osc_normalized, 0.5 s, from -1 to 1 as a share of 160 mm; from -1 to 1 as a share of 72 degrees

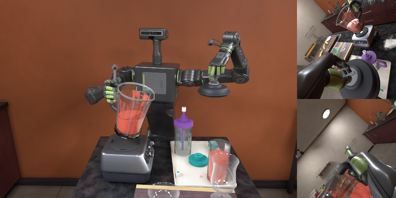R 678 26 1309, 48 87 4, 87 -49 10, 0, tips 54 100 78, 22 38 62, 5 38 53, -12 36 51, -28 42 64. L 375 392 1311, 0 0 -100, -90 44 0, 4, tips 15 -40 124, 24 -58 125, 7 -60 125, -10 -43 56, -22 -42 51. Base. Camera 1591 431 1604, -91 -29 -31, -30 96 -1

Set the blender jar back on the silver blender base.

[-0.004, 0.074, -0.001, 0.003, -0.002, 0.012, 1.00, 0.000, 0.000, 0.000, 0.000, 0.000, 0.000, 0.000, 0.000, 0.000, 0.000, 0.000, 0.000, 0.000, 0.000, 0.000, 0.000, 0.000, 0.000, 0.000, 0.000, 0.000, 1.00, 0.000, 0.000, 0.000, 0.000, 0.000, 0.000, 0.000, 0.000, 0.000, 0.000, 0.000, 0.000, 0.000, 0.000, 0.000, 0.000, 0.000, -0.015]
